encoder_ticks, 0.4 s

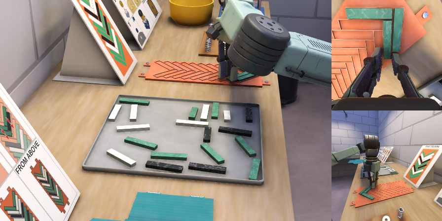R joints -34 108 76 117 68 93 -132, 584 -197 31, 0 0 -100, -72 70 0, 20. Torso joints 544. Base. Camera 564 1111 586, 13 -88 -46, -99 -15 1
1666,3280,2917,3380,2819,3109,545,20,544,0,0,2048

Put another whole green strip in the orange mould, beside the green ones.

1628,3270,2888,3321,2821,3161,726,21,544,0,0,2048
